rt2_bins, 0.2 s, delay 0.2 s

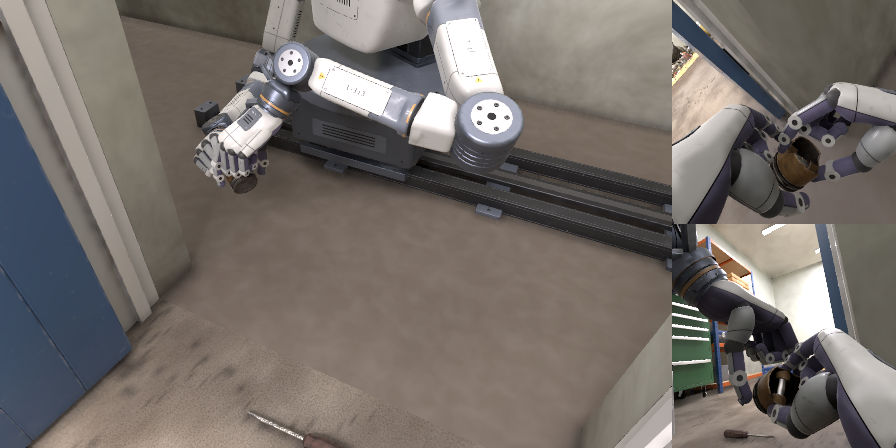R 483 191 222, -1 97 -24, 66 19 73, 20, tips 12 22 123, 16 70 125, 6 45 63, -10 43 56, -22 42 51. L 484 209 229, 7 -5 -100, -100 -1 -7, 44, tips 15 -6 125, 15 -88 126, 6 -44 74, -10 -40 66, -22 -40 59. Base. Camera 744 891 746, -42 -61 -67, -82 57 1

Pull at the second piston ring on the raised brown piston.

0 128 128 128 128 128 128 242 128 128 128 128 128 128 128 128 128 128 128 128 128 128 128 129 127 124 128 128 128 137 128 128 128 128 128 128 128 128 128 128 128 128 128 128 128 128 128 128
